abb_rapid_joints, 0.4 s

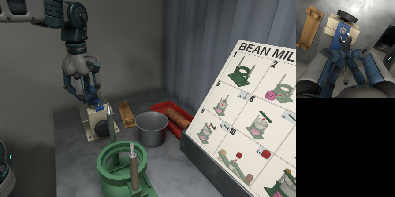R joints 47 -74 2 102 -10 76 -116, 457 55 149, -1 5 -100, -90 44 3, 9, tips 0 -12 159, 16 0 159, 0 17 156, -14 0 156. Torso joints 519. Base. Camera 364 -529 431, 45 75 -48, 85 -52 -2
MoveAbsJ [46.8,-74.2,1.7,101.8,-10.4,75.6,-116.2], vmax, fine, tool0;
g_MoveTo 9.1;
Set_thumb [0.0,-11.5,158.8];
Set_index [15.7,0.0,158.6];
Set_middle [0.0,16.6,156.2];
Set_ring [-13.6,0.0,155.7];
Set_torso [518.9];
Set_base [0.0,0.0,0.0];

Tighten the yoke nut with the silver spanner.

MoveAbsJ [48.4,-76.0,0.0,103.7,-10.8,75.9,-127.8], vmax, fine, tool0;
g_MoveTo 0.0;
Set_thumb [0.0,15.2,141.8];
Set_index [-21.2,0.0,132.6];
Set_middle [0.0,-13.2,136.2];
Set_ring [15.2,0.0,135.6];
Set_base [0.2,0.0,0.0];
